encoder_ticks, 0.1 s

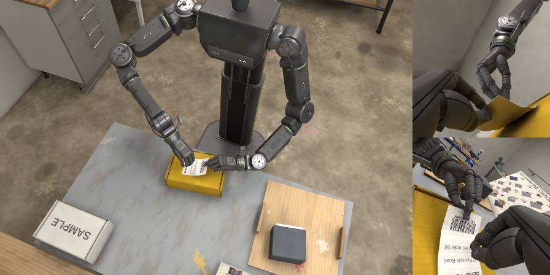R joints 75 36 -105 96 82 -17 -9, 512 -9 980, 10 23 -97, 38 89 25, 0, tips 12 38 103, 18 45 106, 3 42 105, -10 42 102, -23 44 92. L joints 7 25 -26 85 139 -41 -110, 498 61 971, 43 -76 -48, -28 39 -88, 0, tips 13 -37 104, 15 -45 105, 5 -38 53, -8 -36 47, -18 -35 43. Torso joints 856. Base. Camera 1016 302 2109, -48 -22 -85, -40 91 -1
2906,2461,853,3139,2980,1860,1950,0,12,38,103,18,45,106,3,42,105,-10,42,102,-23,44,92,2132,2335,1755,3020,3628,1585,793,0,13,-37,104,15,-45,105,5,-38,53,-8,-36,47,-18,-35,43,856,0,0,2048

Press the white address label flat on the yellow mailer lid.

2890,2443,856,3129,2931,1865,1991,0,12,40,103,17,42,105,3,41,105,-10,42,102,-23,44,92,2132,2336,1755,3020,3628,1586,794,0,17,-50,98,17,-27,96,5,-38,53,-8,-35,47,-18,-35,42,856,0,0,2048
